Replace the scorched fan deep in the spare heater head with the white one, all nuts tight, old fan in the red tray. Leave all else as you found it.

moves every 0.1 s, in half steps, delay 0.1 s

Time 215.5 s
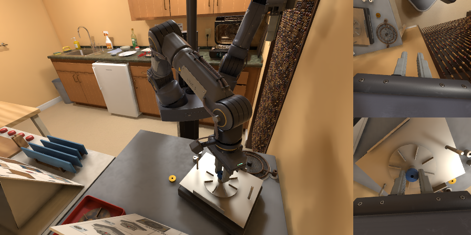C534 R525613329500600500473500596025e488523391 L577531402501600500564500577019e597493475

R500498502498614500500e534494514
R500498502500616500500
R500498502500616500500
R500498502500616500500
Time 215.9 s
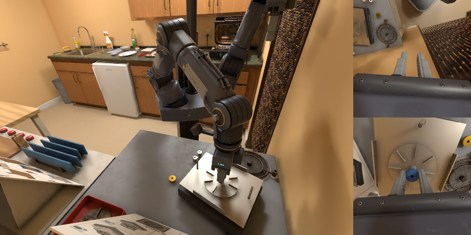C534 R525613329500600500553500585025e494522393 L577531402501600500564500577019e597493475

R500498502500616500500
R500498502498612500500
R500498502498614500500
R500498502500614500500
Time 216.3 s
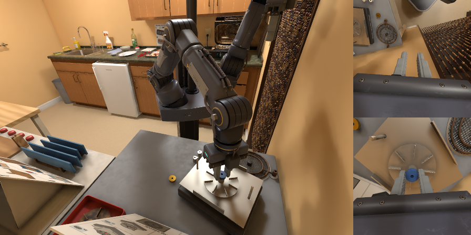C534 R525613329500600500599500517025e500522396 L577531402501600500564500577019e597493475

R500498502500616500500
R500498502500614500500e536510512
R500498502500614500500
R500498502500614500500
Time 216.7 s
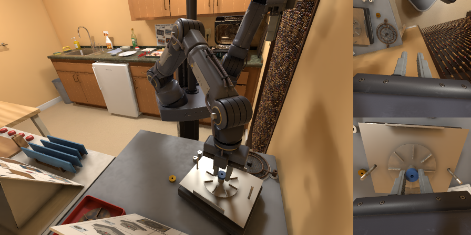C534 R525613329500600500579500438025e506523398 L577531402501600500564500577019e597493475

R500498502500616500500
R500498502500614500500
R500498502500616498500
R500500502500614498500
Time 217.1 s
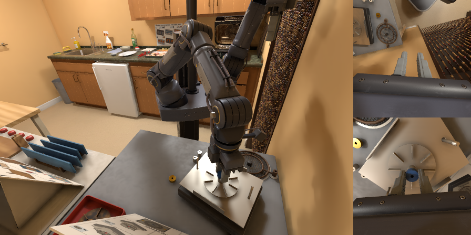C534 R525613329500600500508500400025e512525400 L577531402501600500564500577019e597493475

R500498502500612500500
R500498502500598500500e529518509
R500498502500560500500
hold
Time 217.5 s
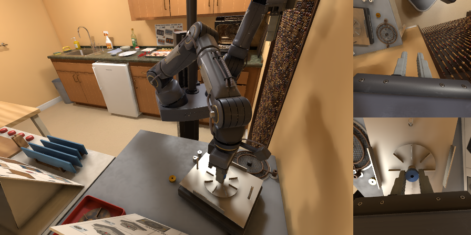C534 R525613329500600500435500424025e518527402 L577531402501600500564500577019e597493475

hold
hold
R500498502500500500510
R500498502500500500509
hold
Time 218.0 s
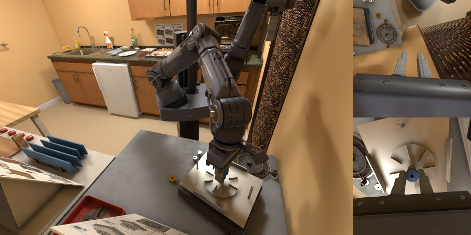C534 R525613329500600500428500431025e519528402 L577531402500600500564500577019e597493475

hold
hold
R496500502
R496500502500478500500
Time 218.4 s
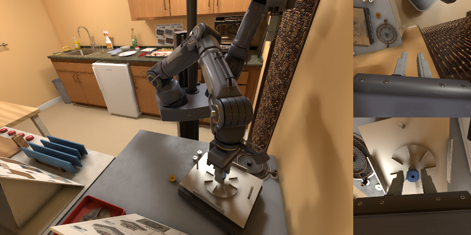C534 R525613329500600500428500431034e519528402 L577531402500600500564500577019e597493475

R498500502500438500500
R498498502500406500500
R496498502500390500500
R498498502500388500500
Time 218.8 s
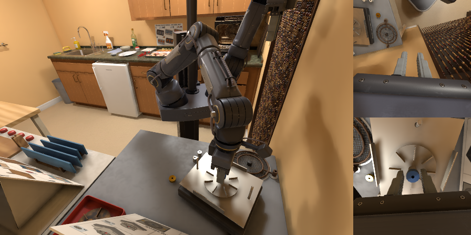C534 R525613329500600500459500409034e516526402 L577531402500600500564500577019e597493475

R498498502500386500500
R498498500500384500500
R498498500500386500500
R498498502500384500500
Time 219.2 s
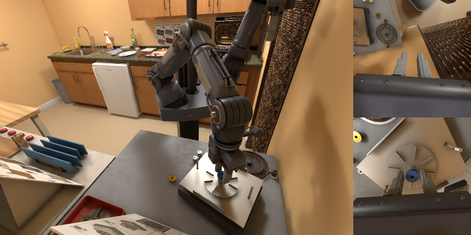C534 R525613329500600500539500408034e510523399 L577531402500600500564500577019e597493475

R498498502500384500500e477496489
R498500502500386500500
R498498502500384500500
R500498502500384500500
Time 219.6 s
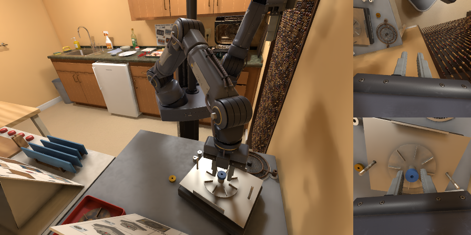C534 R525613329500600500594500467034e504522397 L577531402500600500564500577019e597493475

R498498502500386500500
R498498502500386500500
R498500502500384500500
R498500502500386500500
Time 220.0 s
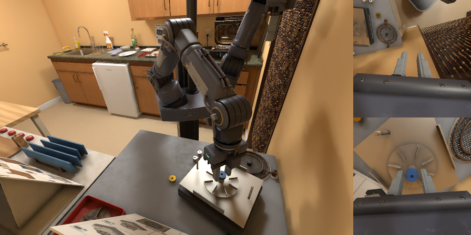C534 R525613329500600500587500549034e497521395 L577531402500600500564500577019e597493475

R498498502500384500500
R500498502500388500500
R500498502500384500500
R498498500498384500500e483508490
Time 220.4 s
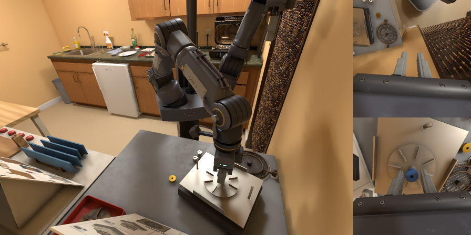C534 R525613329500600500523500597034e491522392 L577531402500600500564500577019e597493475

R498498502498386500500
R500500504500386500500
R498498502500386500500
R498498500500388500500
